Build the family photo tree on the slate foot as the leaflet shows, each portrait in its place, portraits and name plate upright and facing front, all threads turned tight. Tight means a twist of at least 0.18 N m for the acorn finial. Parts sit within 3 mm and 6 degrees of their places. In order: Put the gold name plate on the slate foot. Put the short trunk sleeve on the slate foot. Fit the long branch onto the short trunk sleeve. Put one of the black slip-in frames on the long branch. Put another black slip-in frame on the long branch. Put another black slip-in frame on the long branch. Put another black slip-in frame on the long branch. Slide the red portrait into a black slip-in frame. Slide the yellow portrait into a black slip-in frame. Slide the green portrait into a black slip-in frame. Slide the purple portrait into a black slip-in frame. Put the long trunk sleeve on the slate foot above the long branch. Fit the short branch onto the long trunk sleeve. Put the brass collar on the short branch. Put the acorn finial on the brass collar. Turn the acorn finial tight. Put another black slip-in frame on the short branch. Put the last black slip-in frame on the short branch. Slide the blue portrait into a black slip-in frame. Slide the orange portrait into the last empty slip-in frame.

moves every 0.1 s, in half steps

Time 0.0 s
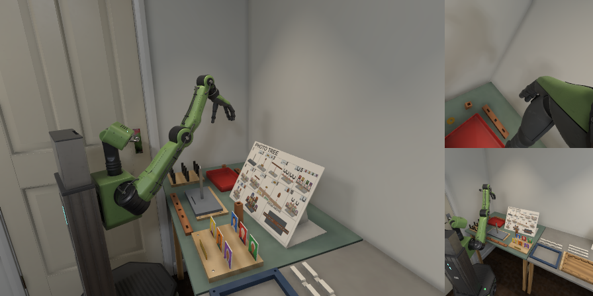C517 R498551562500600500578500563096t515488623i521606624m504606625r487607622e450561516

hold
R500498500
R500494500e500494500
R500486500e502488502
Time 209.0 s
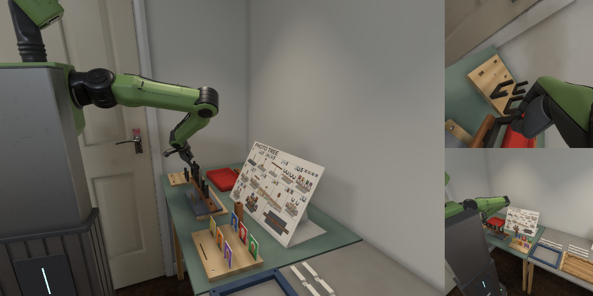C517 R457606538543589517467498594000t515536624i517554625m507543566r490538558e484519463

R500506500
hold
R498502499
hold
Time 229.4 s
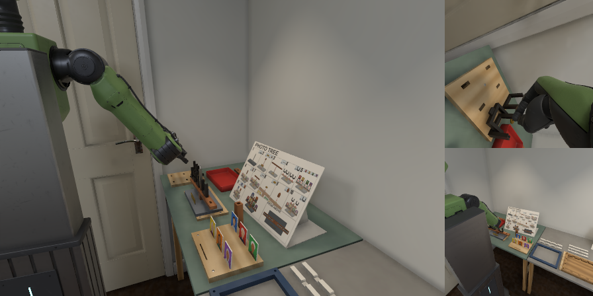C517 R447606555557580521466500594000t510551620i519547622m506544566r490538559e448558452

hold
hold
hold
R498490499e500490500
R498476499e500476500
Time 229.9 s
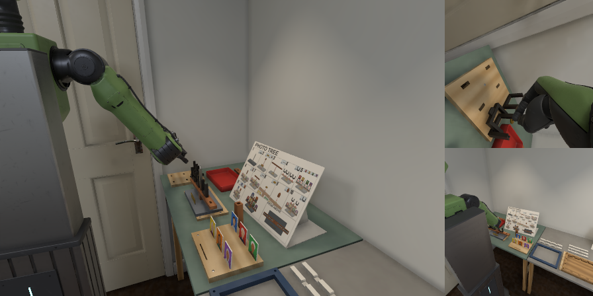C517 R447605555557580521466500594000t510551620i519547622m506544566r490538559e448557452

R500460500e500462500
R500448500e502456501
R500448500e502454501
R500452500e502454501
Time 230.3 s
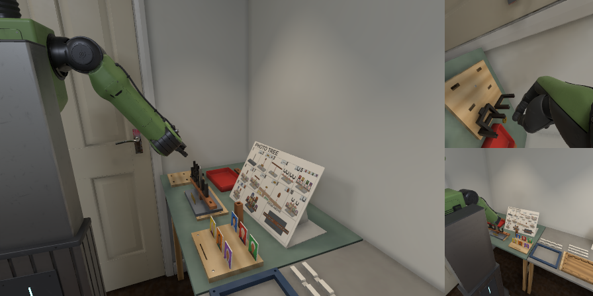C517 R447595555557580521466499594000t510551620i519547622m506544566r490538559e448548452

R500454500e500456500
R500462500e497458500
R500476500e494468501
hold
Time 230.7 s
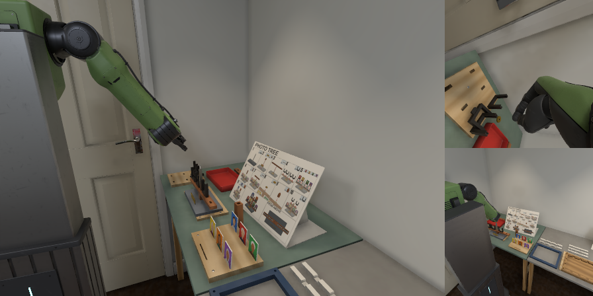C517 R447587555557580521466500594000t510551620i519547622m506544566r490538559e448540452

hold
hold
hold
hold
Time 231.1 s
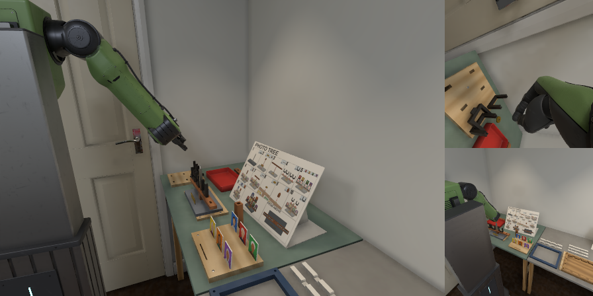C517 R447587555557580521466500594000t510551620i519547622m506544566r490538559e448539452

R504502498501506506500t505478505i497517504m500500506r500502507
R508504496501514511500t504477504i498519504
R514506496503522515500t505479504i499518504m500500506
R517508495502528520500i498508501m500500504
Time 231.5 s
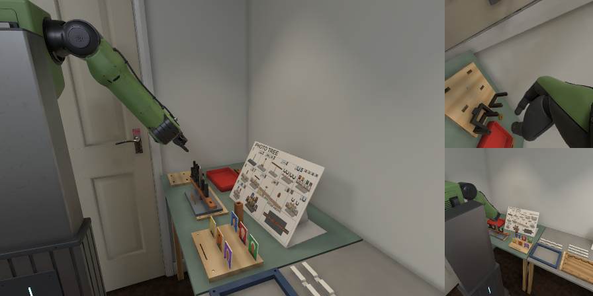C517 R448588554554583518473497596005t513533623i517562625m506543571r490540565e448539452

R518508496504530521500
R518506496507530521500t501500500i498500499
R518504496507530521500
R519506495505532519500
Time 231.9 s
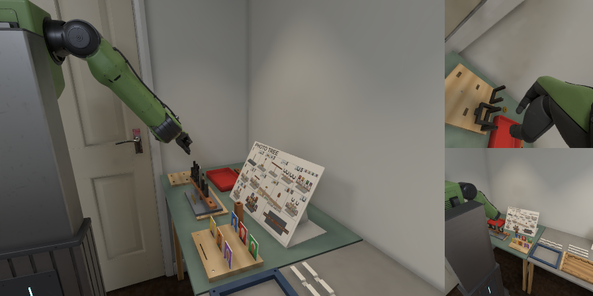C517 R452590553542590509498491600011t515528624i515566625m507543574r490540566e450538453

R521504496505532519500
R520504498508530519500
R520502498508530519500
R520502498509532517500
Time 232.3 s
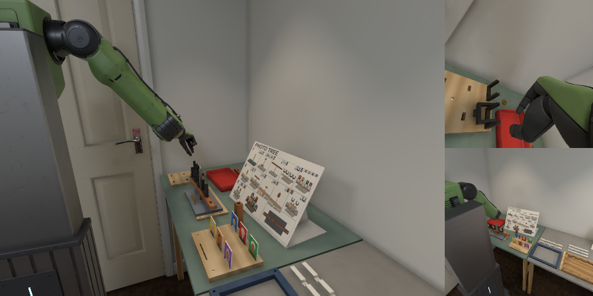C517 R456592552530595506523487597011t515528624i515566625m507543574r490540566e451537454

R521502499509532517500
R524502499509532517500
R524500499510532516500
R522500497510530516500
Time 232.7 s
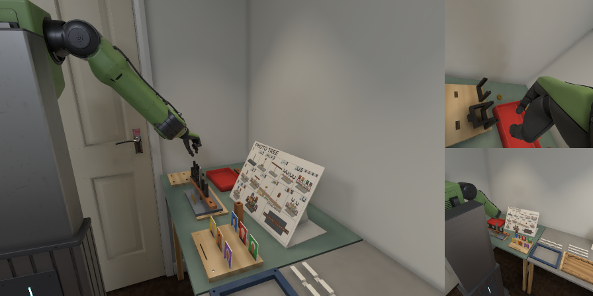C517 R460592552519598507547485587011t515528624i515566625m507543574r490540566e452535454

R522500497510530516500
R522498497510532516500
R524496499512532514500
R526498500512532514500
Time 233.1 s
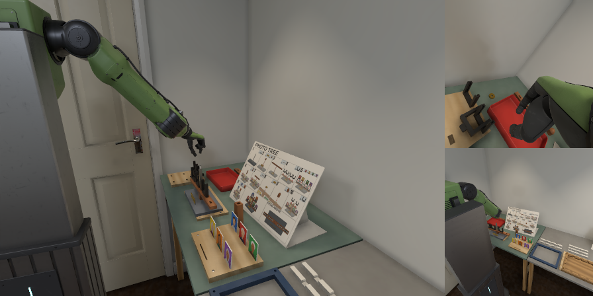C517 R465592551509599512567485573011t515528624i515566625m507543574r490540566e454534455

R526498500512532514500
R524496499513532513500
R527496496513532513500
R528496497514532511500
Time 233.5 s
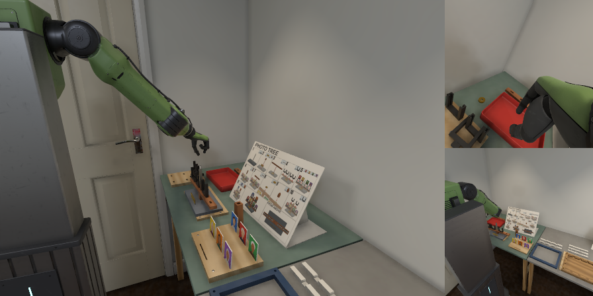C517 R470592552503598519584487553011t515528624i515566625m507543574r490540566e455533456

R527496498514530511500
R522494497513528510500
R520496498509522507500
R515496497508516506500
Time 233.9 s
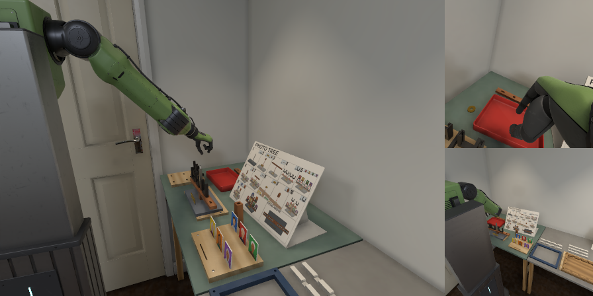C517 R475591551501596528593490534011t515528624i515566625m507543574r490540566e456532456

R508498499505510504500
hold
hold
hold
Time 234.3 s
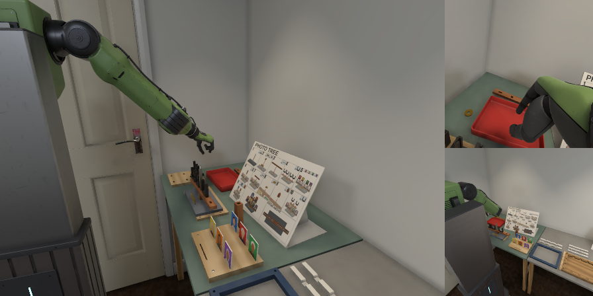C517 R476591551500595530595490529011t515528624i515566625m507543574r490540566e456532457

B504500500
B514500501
B529500501
B543500500
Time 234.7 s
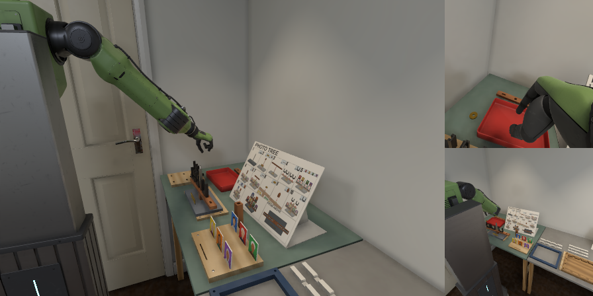C517 R474590558500595531595490530011t515528624i515566625m507543574r490540566e454532462

R497504510 B553500500
B558500501
B558500501
B554500500
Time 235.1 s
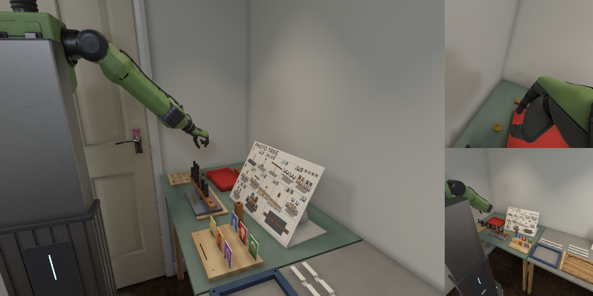C517 R467591583500595530595490530011t515528624i515566625m507543574r490540566e448532485

B545500500
B533500500
B518500500
hold
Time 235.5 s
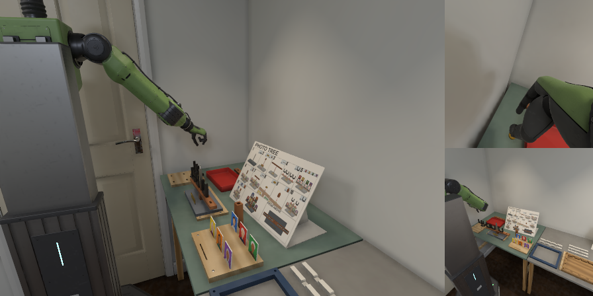C517 R464591596501596529595490530011t515528624i515566625m507543574r490540566e444532500

hold
hold
hold
hold
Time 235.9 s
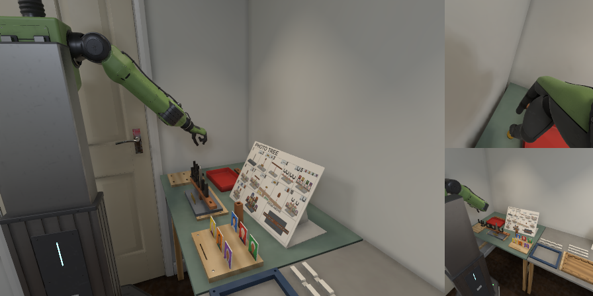C517 R464591594500595530595490530011t515528624i515566625m507543574r490540566e444532499

hold
hold
hold
R505504494499508502500
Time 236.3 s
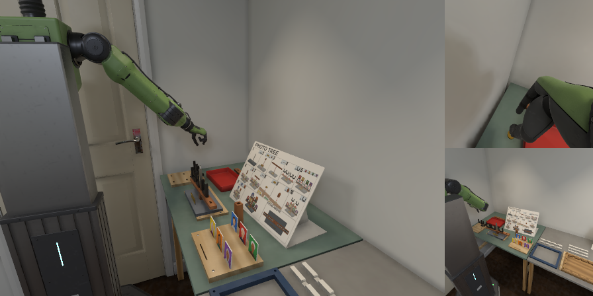C517 R464591594500595530595490529011t515528624i515566625m507543574r490540566e444532499

R512510492499518504500
R517516488498528506500
R518520484497534508500
R519520479497538508500
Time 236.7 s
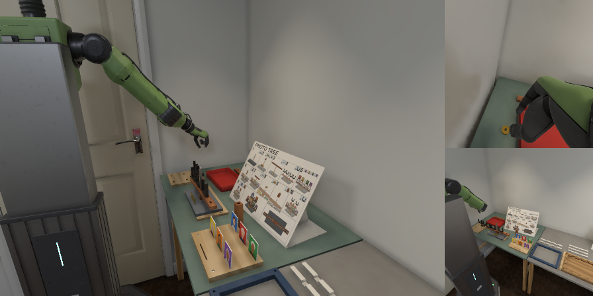C517 R468595591502596528600496508011t515528624i515566625m507543574r490540566e442533502

R517518478497538508500
R514518476495538506500
R510518475496536505500
R508516473496538505500
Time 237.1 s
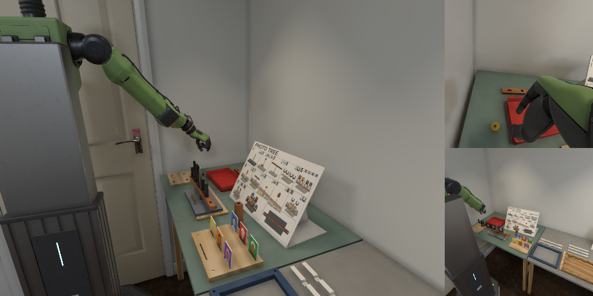C517 R471599586505597525598500481011t515528624i515566625m507543574r490540566e438534506

R505516471495538503500
R501516470495538503500
R498514470493538502500
R495512471493538502500
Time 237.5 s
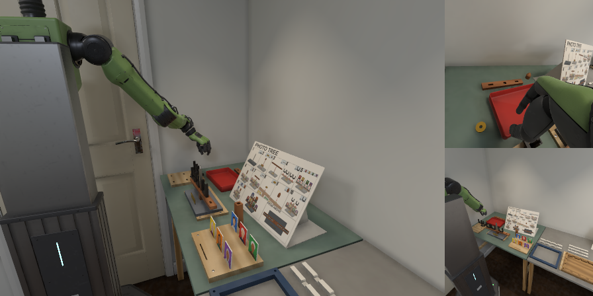C517 R471602580509598519590501457011t515528624i515566625m507543574r490540566e435534511

R491512470492536501500
R488512467492536501500
R487510469493538499500
R482508468491538498500
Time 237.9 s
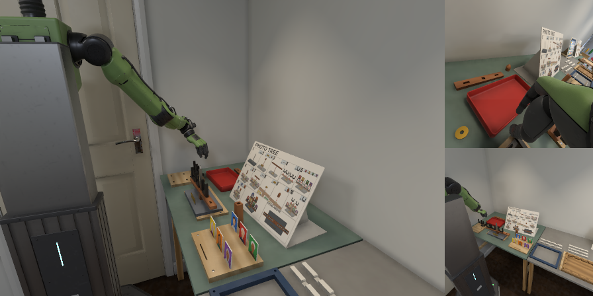C517 R469605573513599510572498431011t515528624i515566625m507543574r490540566e430535516

R479508468488536498500
R477508469488536498500
R472508470488536498500
R470512471487536497500
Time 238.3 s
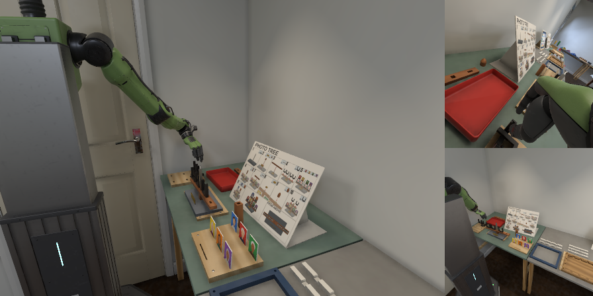C517 R464607566515599498552490415011t515528624i515566625m507543574r490540566e425534522

R470516471488534498500
R478528480493522502500
R489534488499510504500
R497530495503502505500
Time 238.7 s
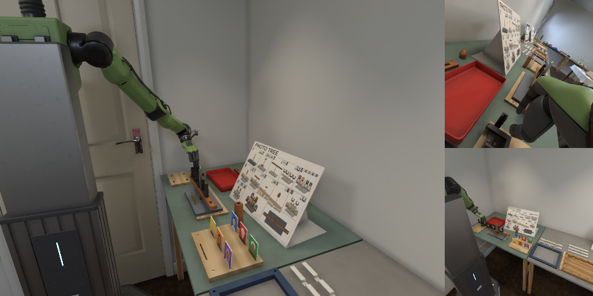C517 R460613562513599493539488409011t515528624i515566625m507543574r490540566e420531530

R497522498503500505500
R498512499
hold
hold
hold
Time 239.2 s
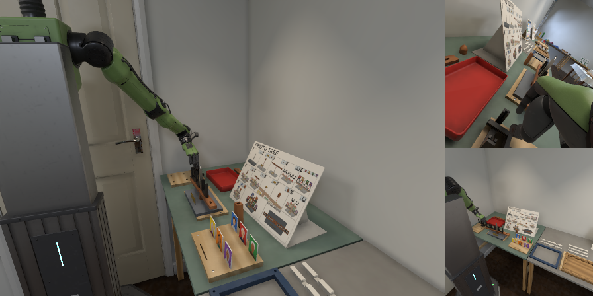C517 R459615561511599494540490409011t515528624i515566625m507543574r490540566e419529533

hold
hold
hold
R501500498
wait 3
R500500503
R499500507503498500500
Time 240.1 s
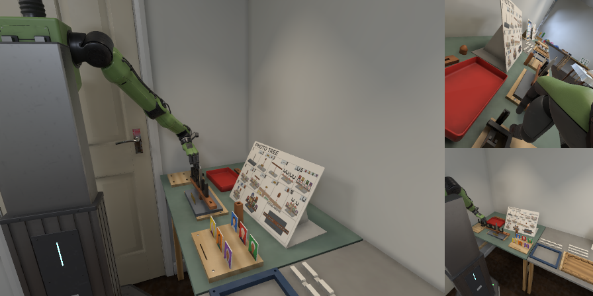C517 R460615561511599494540490409011t515528624i515566625m507543574r490540566e419529533

hold
hold
hold
R500504500
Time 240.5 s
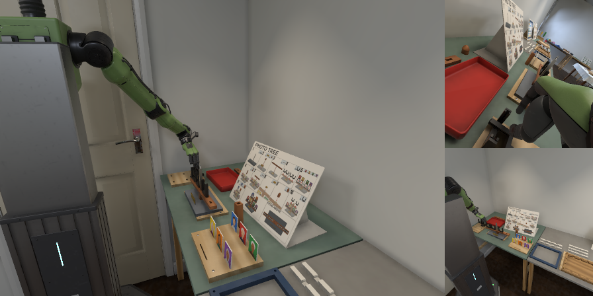C517 R460615562511599495541491409011t515528624i515566625m507543574r490540566e419529532

R500516500e500516503
R500534500e499534502
R500548500e499544502
R500550503e499544504
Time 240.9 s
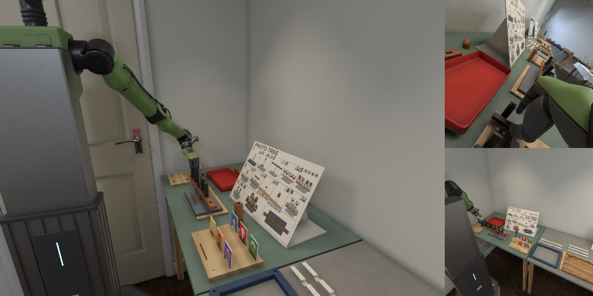C517 R460623562511599495540491409011t515528624i515566625m507543574r490540566e419535533

R500546503e499544502
R499536502e501542498
R500518500e501526498
hold
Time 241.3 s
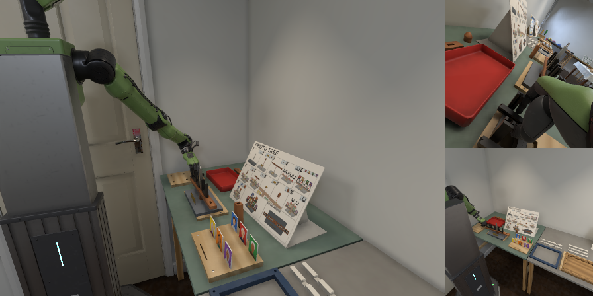C517 R460629562511599495540491409011t515528624i515566625m507543574r490540566e419543532

hold
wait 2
Rt500501500i500499500
Rt500504500i500497500
hold
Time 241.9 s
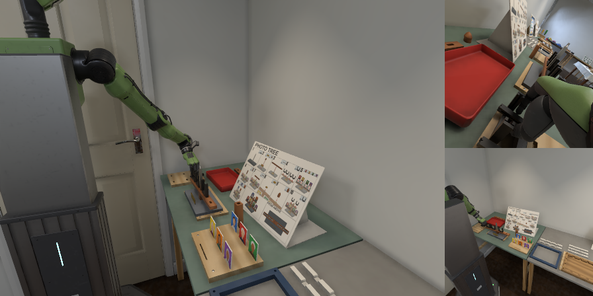C517 R460629562511599495540491409008t515530624i515564625m507543574r490540566e419543532

Ri500497500
Rt500503500i500496500
hold
Rt500503500i500496500
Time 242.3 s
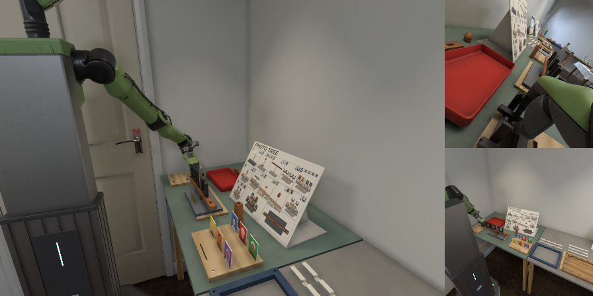C517 R460629562511599495540491409003t515534624i516560625m507543574r490540566e419543532

Rt500503500i500496500
Rt500503500i500496500
Rt500503500i500496500
Rt500501499i500498499
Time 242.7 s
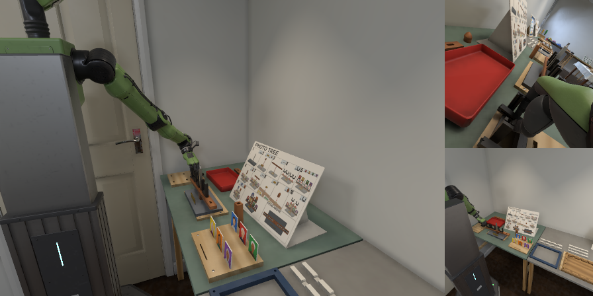C517 R460629562511599495540491409000t515536624i516557626m507543574r490540566e419543532

Rt501507498i501493497m500500498r500500499
Rt501512496i502488495m500500497r500500497
Rt501513495i502488495m500500497
Rm500500497r500500497
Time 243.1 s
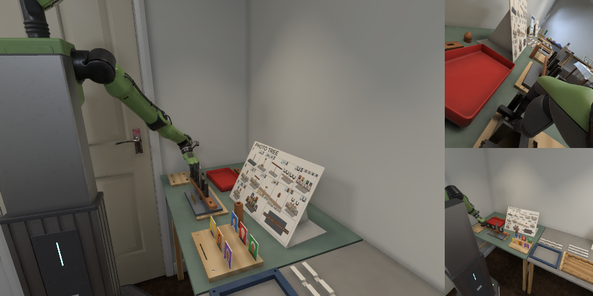C517 R460629562511599495540491409000t515537623i516556625m507544571r490540563e419543532

Rt502512496i502488496m500500497r500500497
Rm500500497
Rm500500497r500500497
hold
Rm500500497r500497499
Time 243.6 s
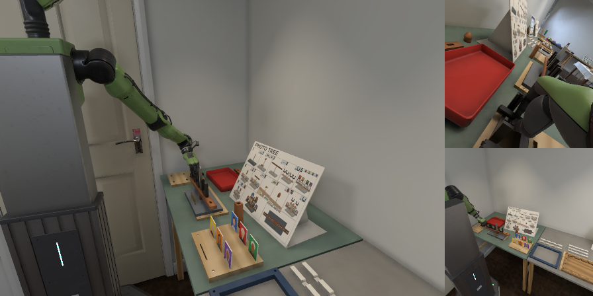C517 R460629562511599495540491409000t515537624i516555625m507544567r490540559e419543532

Rr500498499
Rr500498500
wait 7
R500496500
R500486500e500486500
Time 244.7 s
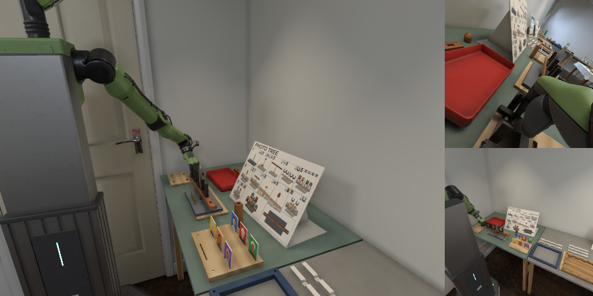C517 R460629562511599495541491409000t515537624i516555625m507544565r491538559e419543532

R500470500e499468502
R498454499e500458500
R498446499e502456497
R500446497e501456498
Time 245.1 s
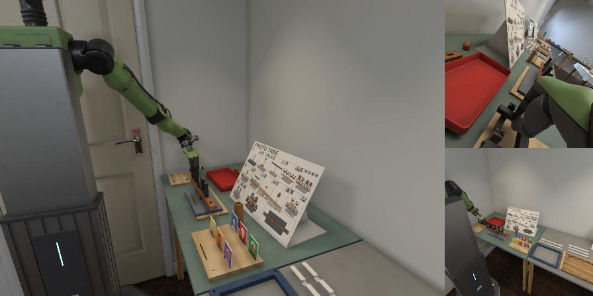C517 R460619563512599494540490409000t515537624i516555625m507544565r491538559e419535532

R500456497e499454502
R498470499e496458505
hold
hold
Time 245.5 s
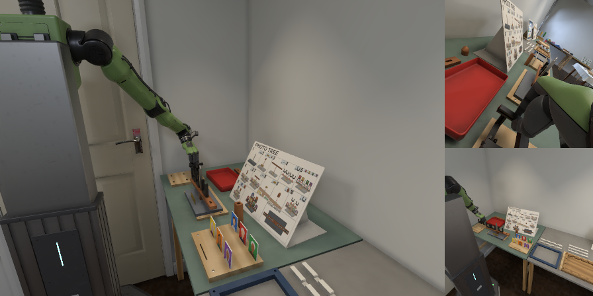C517 R460614562511599495540491409000t515537624i516555625m507544565r491538559e419527532

hold
R502498501
hold
R500496500
